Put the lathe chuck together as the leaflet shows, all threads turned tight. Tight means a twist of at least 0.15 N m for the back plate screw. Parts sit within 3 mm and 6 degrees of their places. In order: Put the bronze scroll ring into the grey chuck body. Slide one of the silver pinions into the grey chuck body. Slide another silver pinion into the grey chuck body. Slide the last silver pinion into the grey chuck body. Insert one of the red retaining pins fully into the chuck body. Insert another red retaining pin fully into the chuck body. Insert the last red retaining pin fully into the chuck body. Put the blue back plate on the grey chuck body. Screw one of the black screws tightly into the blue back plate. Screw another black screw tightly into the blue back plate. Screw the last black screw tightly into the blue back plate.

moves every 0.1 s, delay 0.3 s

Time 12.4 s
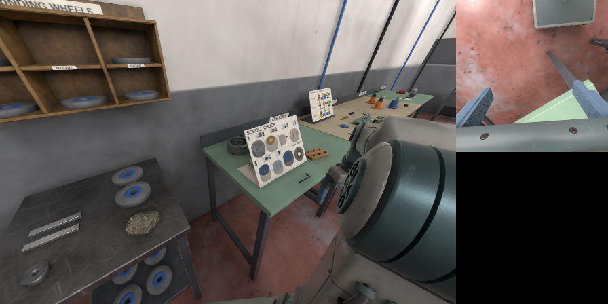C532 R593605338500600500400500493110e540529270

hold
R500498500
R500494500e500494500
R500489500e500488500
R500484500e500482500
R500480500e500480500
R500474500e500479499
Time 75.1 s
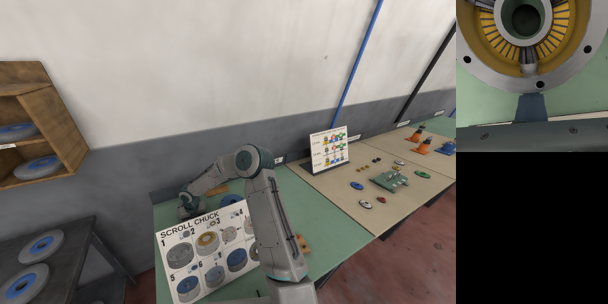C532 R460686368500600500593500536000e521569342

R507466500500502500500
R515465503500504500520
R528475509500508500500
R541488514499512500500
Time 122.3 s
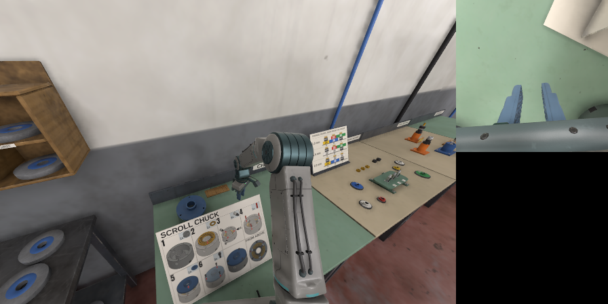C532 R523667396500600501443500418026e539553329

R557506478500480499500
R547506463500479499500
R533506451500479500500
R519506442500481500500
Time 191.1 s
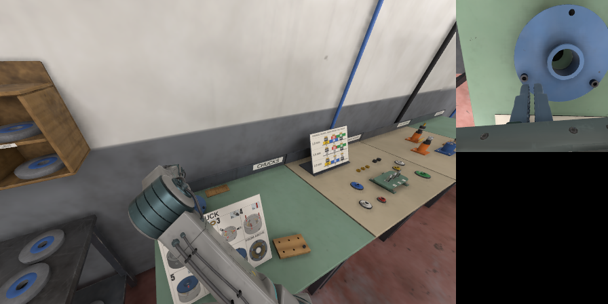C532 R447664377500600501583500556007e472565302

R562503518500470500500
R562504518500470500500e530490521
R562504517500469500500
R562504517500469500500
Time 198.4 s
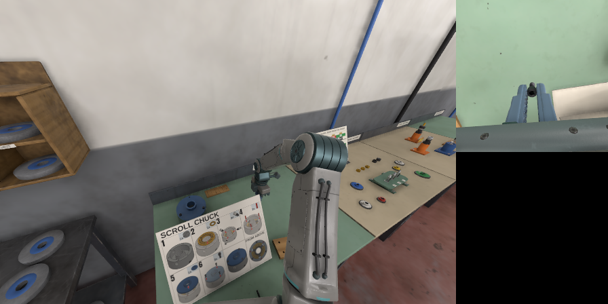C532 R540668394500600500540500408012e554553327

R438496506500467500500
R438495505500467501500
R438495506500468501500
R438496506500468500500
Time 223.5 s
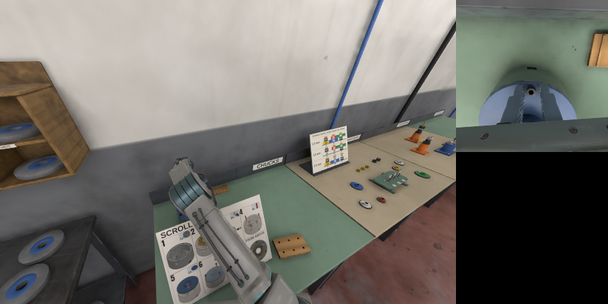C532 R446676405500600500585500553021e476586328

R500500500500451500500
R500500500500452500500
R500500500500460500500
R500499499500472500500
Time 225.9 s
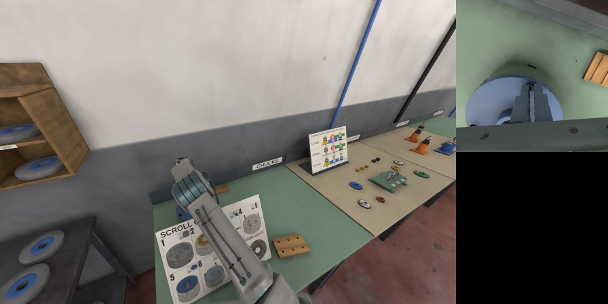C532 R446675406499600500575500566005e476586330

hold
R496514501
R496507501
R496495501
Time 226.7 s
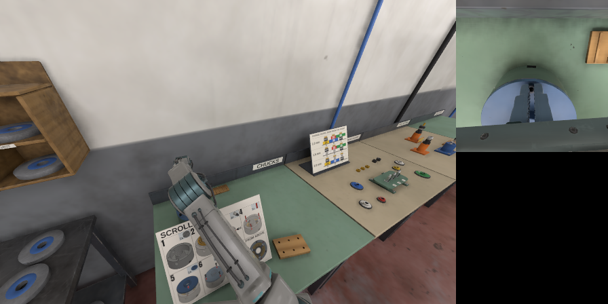C532 R446674405501600500587500549006e476586327

R501465501500500500540
R501463500500500500516
R501464500
R501473500
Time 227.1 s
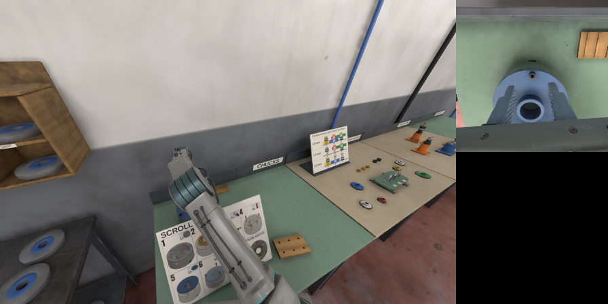C532 R446659405500600500587500549053e478580326

R499483500
R499493499
hold
R500500500
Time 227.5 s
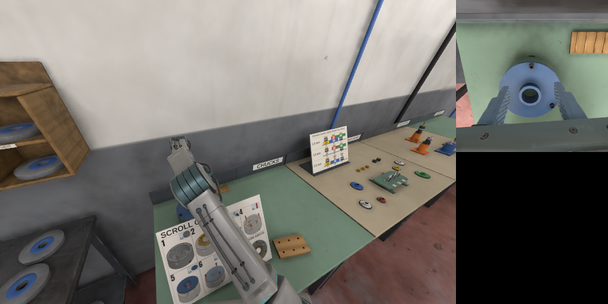C532 R446646405500600501588500548060e480576324

hold
hold
hold
hold
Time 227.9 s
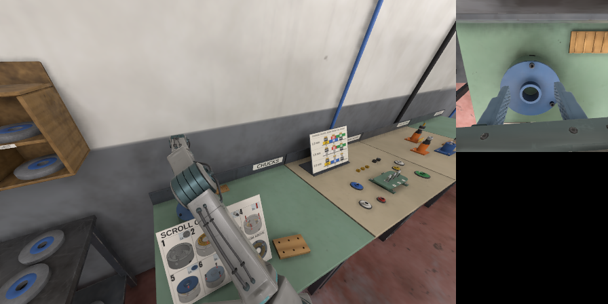C532 R446645405500600500587500548060e480575324

hold
hold
hold
hold
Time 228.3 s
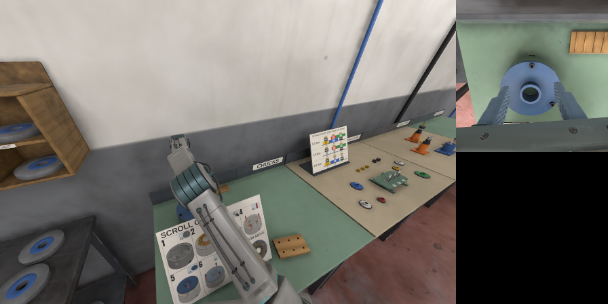C532 R446645405500600500587500548060e480575324

hold
hold
hold
hold
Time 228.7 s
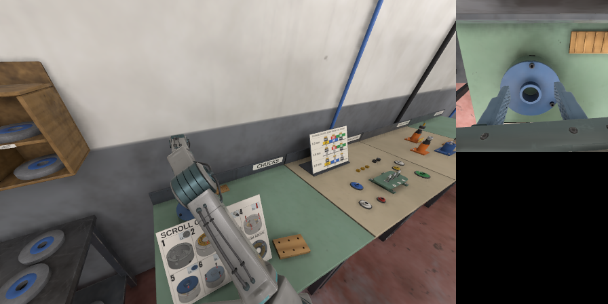C532 R446645405500600500587500548060e480575324

done
